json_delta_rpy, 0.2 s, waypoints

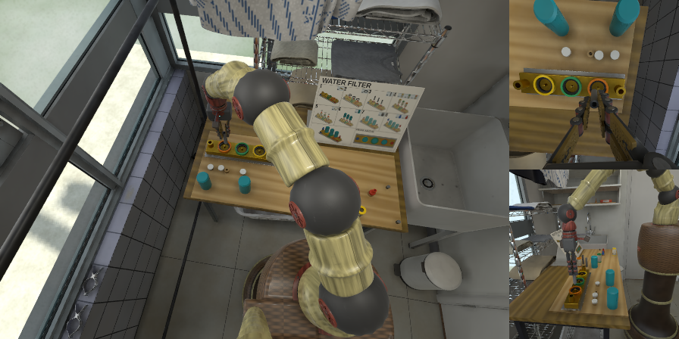R 658 363 169, -1 -1 -100, 0 100 -1, 15. Base. Camera 43 202 1069, 44 2 -90, 5 -100 0

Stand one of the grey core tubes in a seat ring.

{"arm": {"position": {"x": 1.1, "y": 10.5, "z": -14.5}, "rotation": {"roll": 0.5, "pitch": -0.2, "yaw": 0.0}, "grip": 0.00}, "base": {"forward": 0.1, "left": 0.1, "turn_left": 0.0}}
